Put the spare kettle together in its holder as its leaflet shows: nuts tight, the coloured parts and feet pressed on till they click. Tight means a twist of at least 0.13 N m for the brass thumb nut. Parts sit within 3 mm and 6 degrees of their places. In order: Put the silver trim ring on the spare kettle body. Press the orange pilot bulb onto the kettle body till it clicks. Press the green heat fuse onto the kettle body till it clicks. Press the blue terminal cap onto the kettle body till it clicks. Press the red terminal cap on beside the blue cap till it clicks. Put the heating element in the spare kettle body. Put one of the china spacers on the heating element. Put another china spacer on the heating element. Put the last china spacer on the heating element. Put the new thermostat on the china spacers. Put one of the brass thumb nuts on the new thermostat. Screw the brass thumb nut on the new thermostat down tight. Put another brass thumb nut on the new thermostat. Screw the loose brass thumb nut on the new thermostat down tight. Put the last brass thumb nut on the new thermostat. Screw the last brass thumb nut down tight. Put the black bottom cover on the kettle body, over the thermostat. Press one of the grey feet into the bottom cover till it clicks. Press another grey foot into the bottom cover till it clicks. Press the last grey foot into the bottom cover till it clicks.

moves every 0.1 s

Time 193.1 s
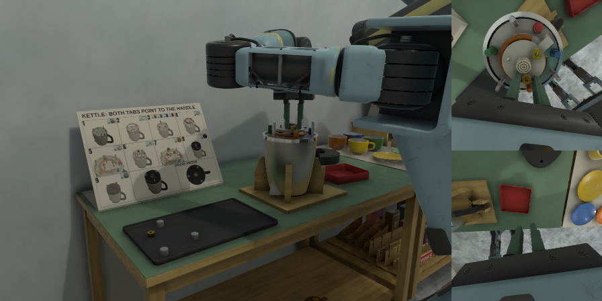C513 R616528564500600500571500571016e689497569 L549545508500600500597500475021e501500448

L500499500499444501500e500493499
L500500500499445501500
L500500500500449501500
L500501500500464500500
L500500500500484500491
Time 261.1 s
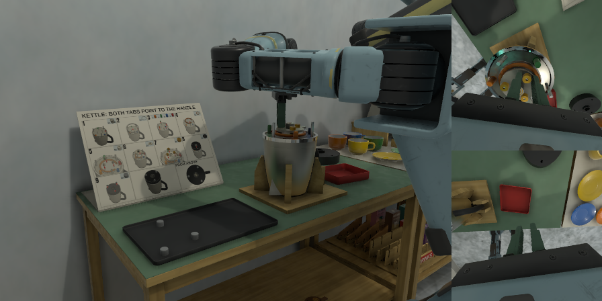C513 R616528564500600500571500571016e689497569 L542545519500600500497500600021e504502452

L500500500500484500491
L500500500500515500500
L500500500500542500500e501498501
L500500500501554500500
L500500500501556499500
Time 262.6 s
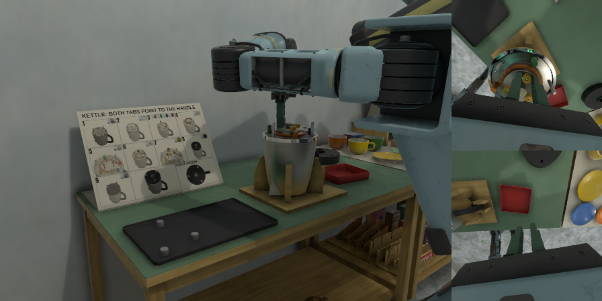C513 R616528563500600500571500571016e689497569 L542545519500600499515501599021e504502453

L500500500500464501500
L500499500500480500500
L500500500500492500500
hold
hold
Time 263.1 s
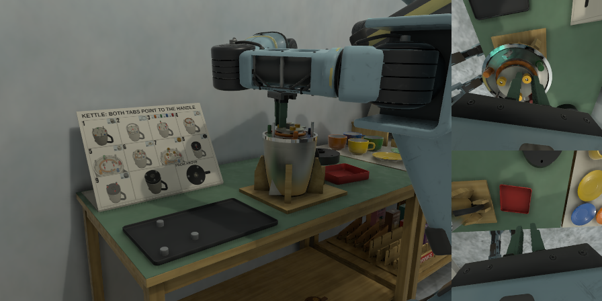C513 R616528564500600500571500571016e689497569 L542545519500600500479500598021e504502452

hold
L500500500500523499491
L500500500500547499500
L501500500501556500500e500500500
L501500500501556500500
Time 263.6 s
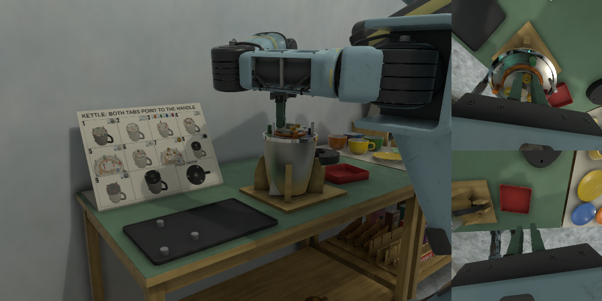C513 R616528564500600500571500571016e689497569 L542545519500600500543500590017e504502453

L500500500500555499493
L500500500500551499504
L500500500500536499500
L500500500500516500515e500497500
L501500500500485500504
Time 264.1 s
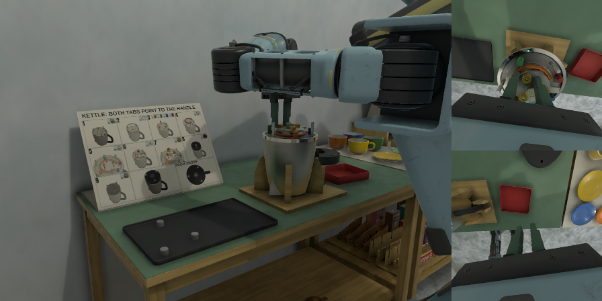C513 R616528564500600500571500571016e689497569 L542545519500600499587501550032e504503453

L501500500500458500500
L500500500500446500500
L499500500500445501500e500497500
L500500500499448501500
L500500500500455500500
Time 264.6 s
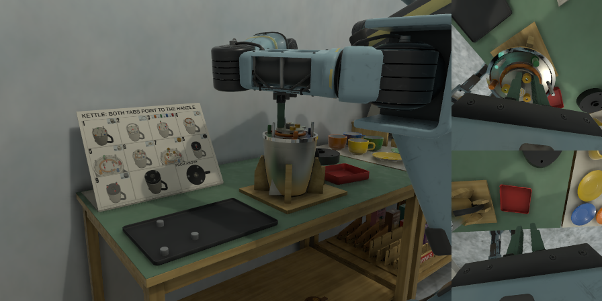C513 R616528564500600500571500571016e689497569 L542545519500600499509501600021e504502453

L500500500500473500500
L499500500500490500500
L500500500
hold
L500500500500501500489
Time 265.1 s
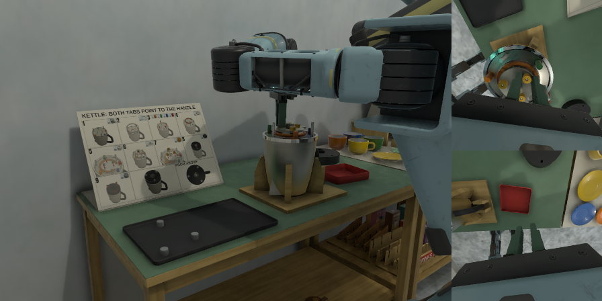C513 R616528564500600500571500571016e689497569 L542545519500600500493500600021e504503452

L500500500500505500500
L500500500500511500500
L500500500500520500500e500497500
L500500500500528500500
L500500500500531500493
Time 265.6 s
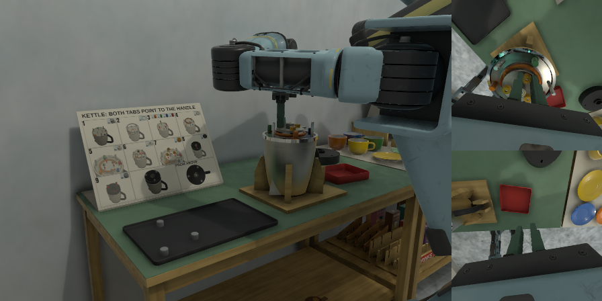C513 R616528563500600500571500571016e689497569 L542545519500600499527501596016e504502453

L500500500500532499500
L500500500500532499500
L500500500501532500500
L500500500501532500500e500498500
L500500500500526499515
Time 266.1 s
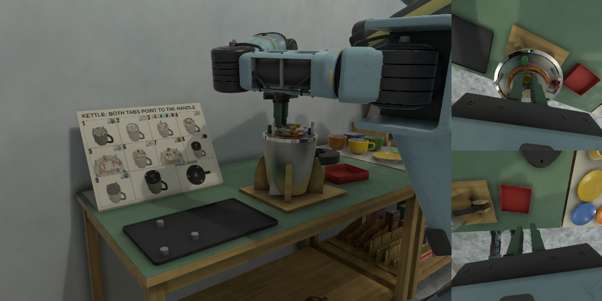C513 R616528563500600500571500571016e689497569 L542545519500600500576501565016e504503453

L500500500500499499506
L500500500500470500500
L500500500500457501500
L501500500499456501500e501496501
L501500500499457500500
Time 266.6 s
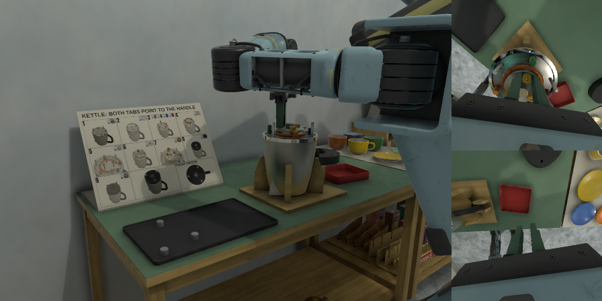C513 R616528563500600500571500571016e689497569 L542545519500600499535501594022e504502453

L500499500500460500500
L499500500500472500500
L499500500500487500488
L500500500500500500500
L500500500500510500500
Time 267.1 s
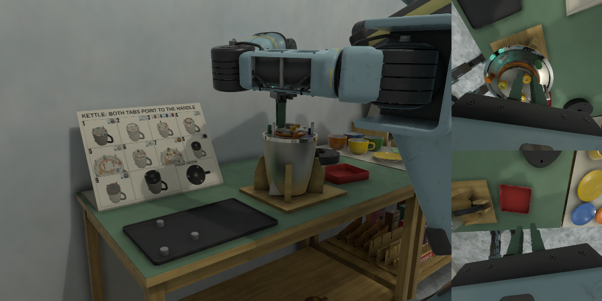C513 R616528564500600500571500571016e689497569 L542545519500600499498501600016e504502452

L500500500500520500500
L500500500500528500493
L500500500501531500500e500498500
L500500500501532500500
L500500500500532500500
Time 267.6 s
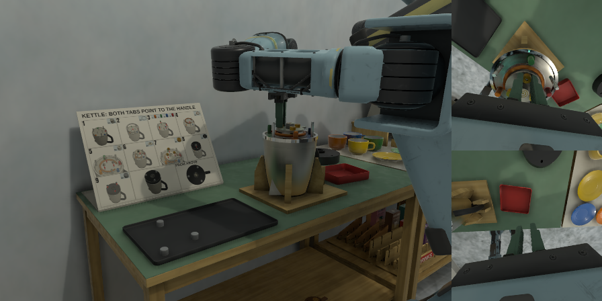C513 R616528563500600500571500571016e689497569 L542545519500600500549500587016e504502452

L500500500500531500500
L500500500500523499500
L500500500500515499500
L500500500500511500500
L500500500500511500500
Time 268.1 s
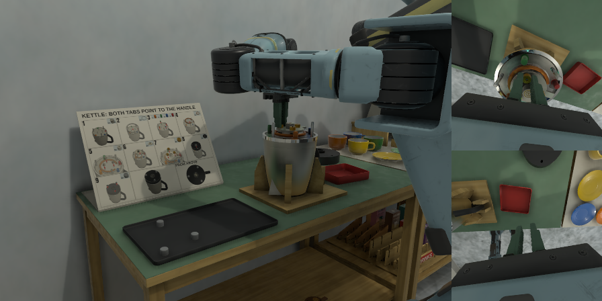C513 R616528564500600500571500571016e689497569 L542545519500600500575500566016e504503453

L500500500500497500500
hold
hold
hold
hold
L500500500500499500515
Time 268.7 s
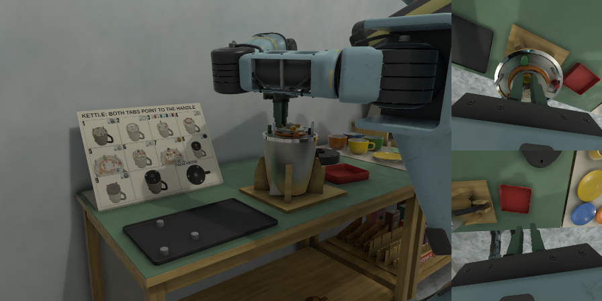C513 R616528564500600500571500571016e689497569 L542545519500600500573500569018e504503453

L500500500500499500508
hold
hold
hold
hold
L500490500
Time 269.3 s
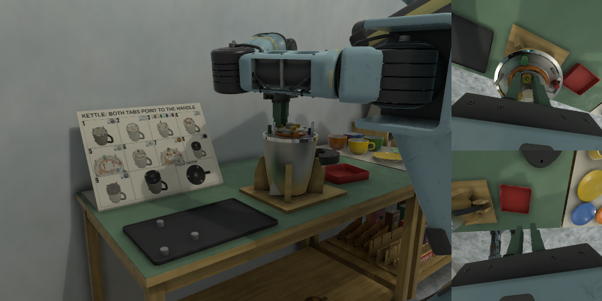C513 R616528564500600500571500571016e689497569 L542545519500600499572500569024e504503453

L498479498
L491474489501502500500e493481488
L482477478501503500500e486478476
L474486467500504500500e480486464
L470497461500505500510e478498458
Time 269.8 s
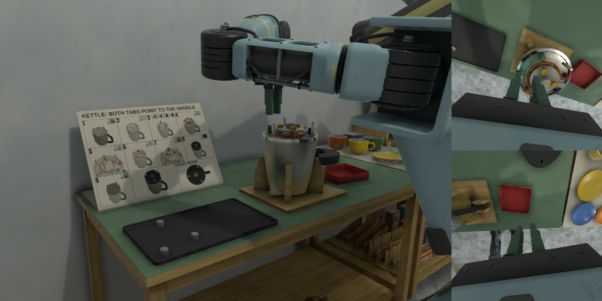C513 R616528563500600500571500571016e689497569 L533534508500600500575500566024e498495443

L469506459500505500500e479505455
L469511459499505500500
L470517460499505500500
L471521462500504500500
L472526464500504500500
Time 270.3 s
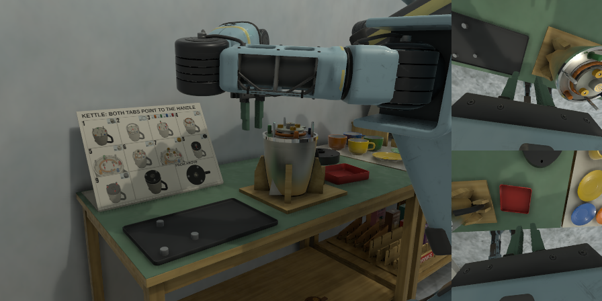C513 R616528564500600500571500571016e689497569 L518541489500600501580500559034e489501418

L473528465499504500500
L474530465499504500500
L474530465500504500500e500511456
L474529465500504500500e503508458
L473529465500504500500
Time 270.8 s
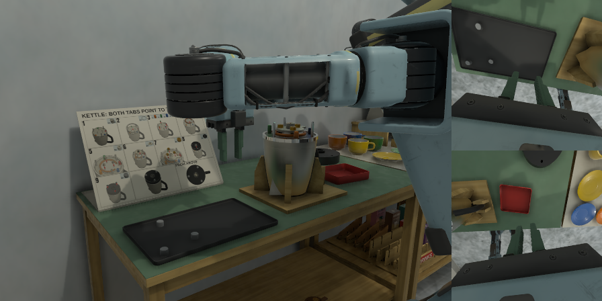C513 R616527563500600500571500571016e689497569 L502559469500600500585500552034e488508394

L473530465500504500500
L473531464499505500500
L474529465500505501500
L474529465500504501500
L476529468500503500500
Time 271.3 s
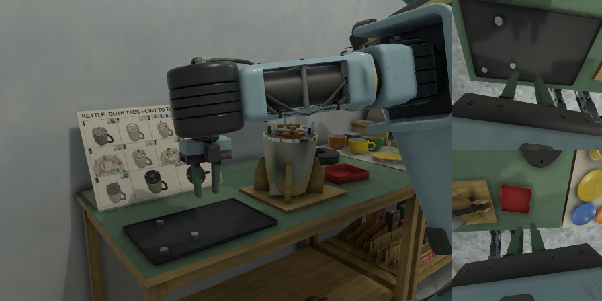C513 R616528563500600500571500571016e689496569 L489573452500600500589500546034e493513375

L479529472500503500500
L487525482
L494519492
L499511498
L500504500
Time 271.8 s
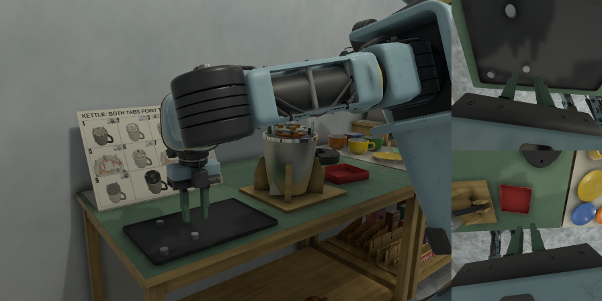C513 R616528564500600500571500571016e689496569 L482585444500600500590499543034e495515369

hold
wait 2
L499508501
L498516502
L499520501e498503505
L499519500
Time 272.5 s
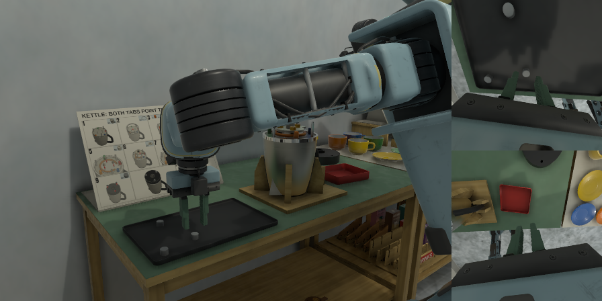C513 R616528564500600500571500571016e689497569 L482590445500600500590499543034e494516370

L499516500
L500514500
L500508500
L500503500
L500500500
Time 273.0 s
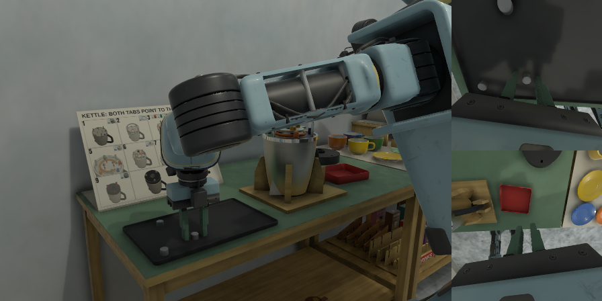C513 R616528564500600500571500571016e689497569 L482597445500600500590499543034e494518372

L500500500500501500478
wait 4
L500500500500500500493
hold
L500500500500500500504
hold
hold
hold
R497506508500502500540 L501489500
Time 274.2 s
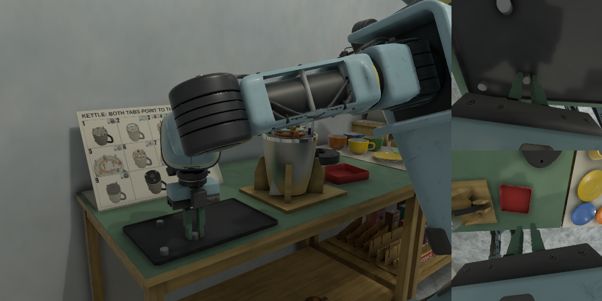C513 R616528564500600500571500571016e689497569 L482597445500600500591499542017e494518372

R494513518500505500540 L502476502
R491521528500508500540 L506464508
R489527535500511500500 L512457515
R488530540501512500500 L518454520
R486530542501512500500 L522455524e492488518
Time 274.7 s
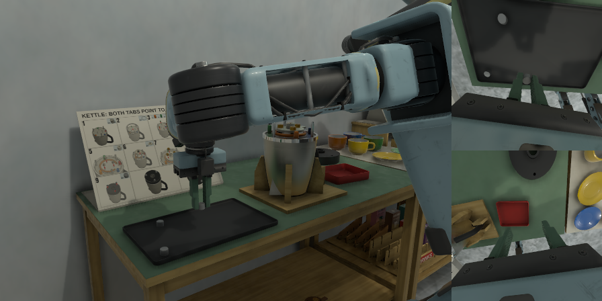C513 R611539579500600499581500558062e686501571 L487577450500600500591500542017e493513373

R486530542501512500500 L523456525
R486531542501512500500e482506505 L523456525
R487531542501512500500 L523456525
R487530542501512500500 L523457525500499499500
R486530541501512500500 L523457524
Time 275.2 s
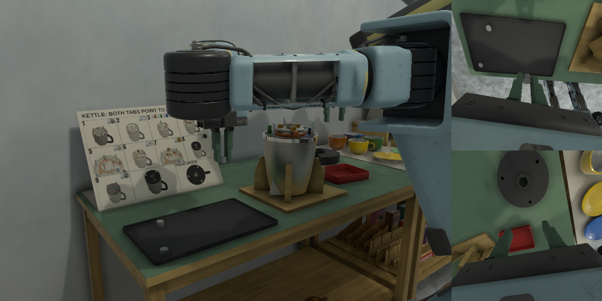C513 R604556602501600499592500538062e675505574 L499553463500600500590500543017e489507386

R486530541501512501500 L523457524
R487530538501511501500 L523456525e497478535
R489530533501510500500 L523456525
R493525521502506500500 L522458524
R497521510e494506499 L521461522e504471529
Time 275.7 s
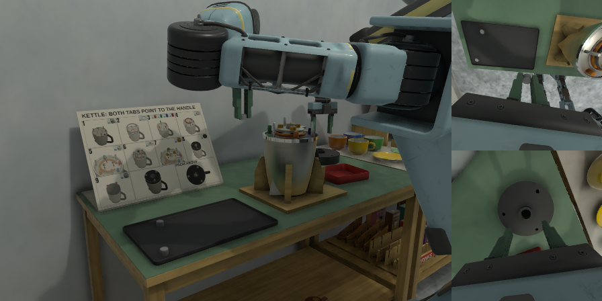C513 R598571619501600499598500521062e660511575 L512530475500600500590500543017e488496404

R499511503e497503500 L516469516e505472520
L511478511e504482512
L505489506
R499501499
hold
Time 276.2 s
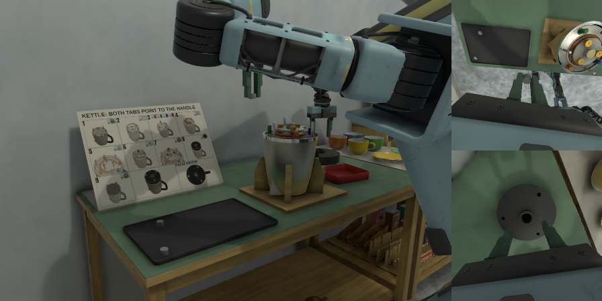C513 R597574620500600500598500521062e660512575 L517520480500600500590500543017e490487411

hold
R500500500
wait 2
R500510500
R500521500500501500500
R501528500
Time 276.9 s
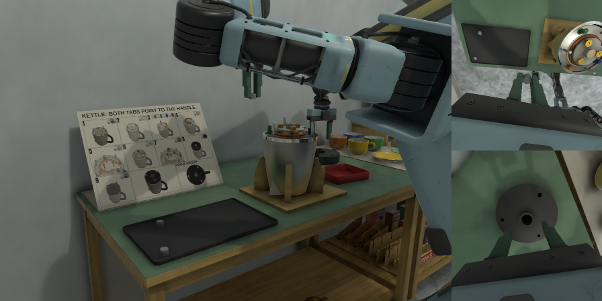C513 R597578620500600500598500520062e659514575 L517520480500600500590500543017e490487411

R500529500
R500525500
R500518500
R501509500500500500500
hold
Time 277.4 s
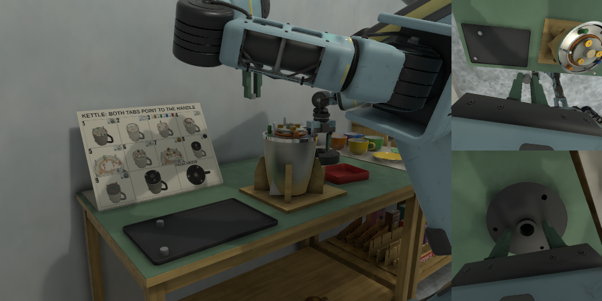C513 R597590620500600500598500520062e657519574 L517520480500600500590500543017e490487411

hold
R500500500500500500473
hold
hold
hold
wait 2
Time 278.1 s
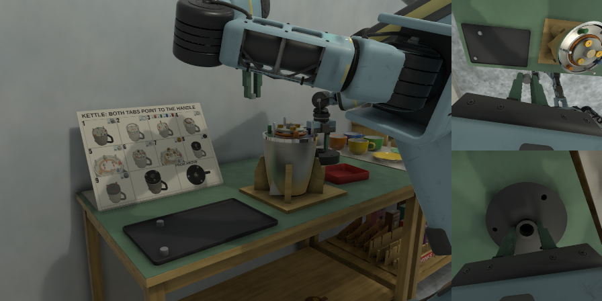C513 R598590620500600500598500520041e657519574 L517520480500600500590500543017e490487411

hold
hold
hold
R500500500500500500490
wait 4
R499490500
R499479498
R496467492500499500500
R492461483500497500500
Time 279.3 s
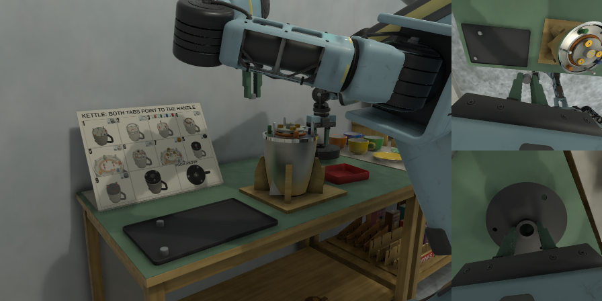C513 R597582619500600500598500521041e659516574 L517520480500600500590500543017e490487411

R486462472500495500500
R484467465499495500500
R482469462499494500500
R482470462499494500500e499486500
R482470462499494500500e496485500
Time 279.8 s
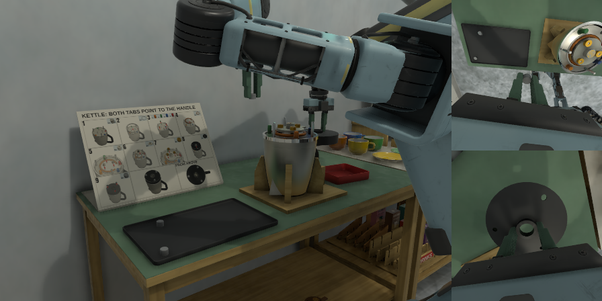C513 R588563601500600500595500530041e662508575 L517520480500600500590500543017e490487411

R482470462499494500500
R482470462500494500500
R482469462500494500500
R482469462499494500500
R482469462499494500500
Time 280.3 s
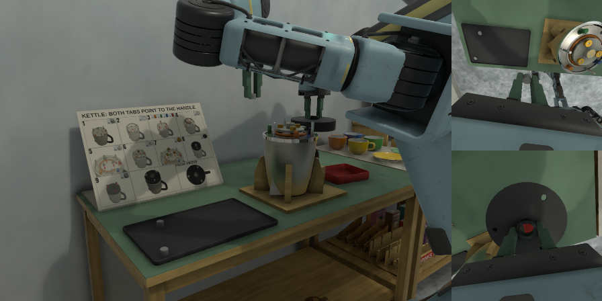C513 R579547580500600500591500541041e656501575 L517520480500600500590500543017e490487411

R481469462500494500500
R481470462500494500500
R482472462500494500500e478483495
R482475460499494500500e475483493
R480479458499494500500e471485491
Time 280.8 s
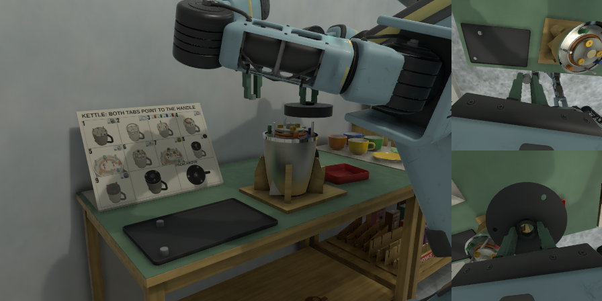C513 R569532559500600500586500551041e643494572 L517520480500600499590500543017e490488411

R478483456500493500500
R479493454500492500500
R479496454500493500500
R478498454500493500500
R478499454500493500500
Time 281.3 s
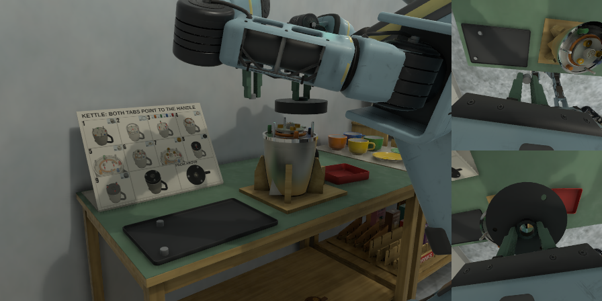C513 R558527537501600500579500561041e626489565 L517520480500600500590500543017e490487411

R479500455499493501500
R481501459499493501500
R487506472500495500500
R494510485e491501494
R498508495e497501498
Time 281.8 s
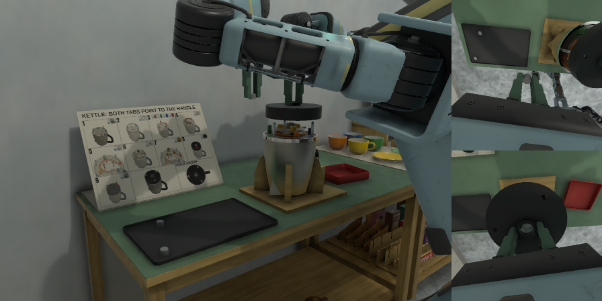C513 R549529516501600500572500570041e613489558 L517520480500600500590500543017e490487411

hold
hold
hold
hold
hold
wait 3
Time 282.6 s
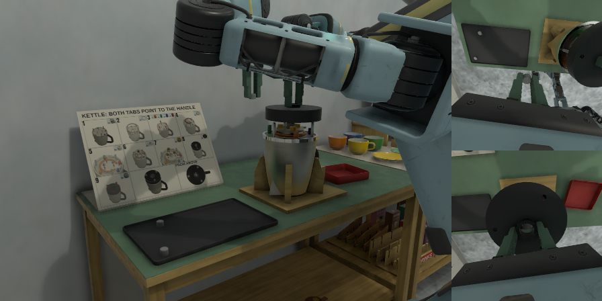C513 R549530516500600500572500570041e612489558 L517520480500600500590500543017e490487411

R496506499500499500500
R493513498
R495517499500499500500
R498516500
R500509500
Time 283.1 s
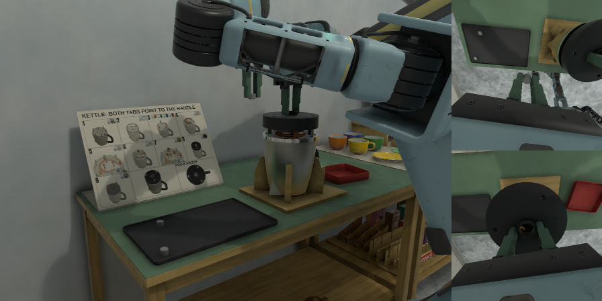C513 R547535516500600500571500570041e611492557 L517520480500600500590500543017e490487411

hold
hold
R500500500
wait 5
R500500500
R501502499
R501504499500501500500
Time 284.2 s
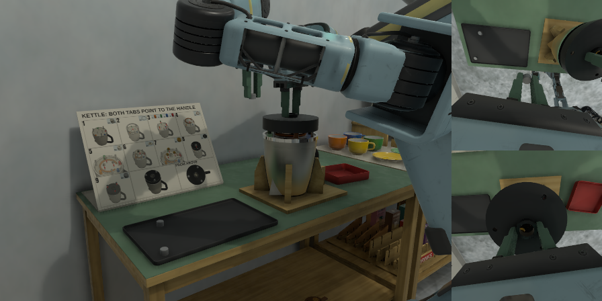C513 R547537515500600500571500571041e611493558 L517520480500600500590500543017e490487411

R500505500
R500505500
R500506500
R500506500
R500506500
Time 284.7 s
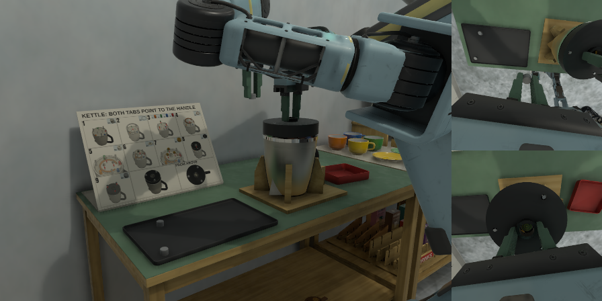C513 R547540515500600500571500570041e611495558 L517520480500600500590500543017e490487411

R500505500
R500505500
R500500500
hold
hold
hold
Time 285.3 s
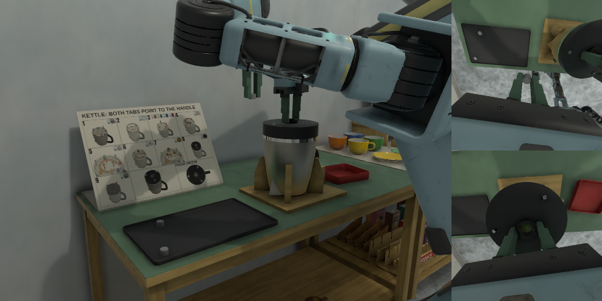C513 R547541515500600500572500570041e611495558 L517520480500600500590500543017e490487411

hold
hold
R500500500500500500514
R500500500500500500513
hold
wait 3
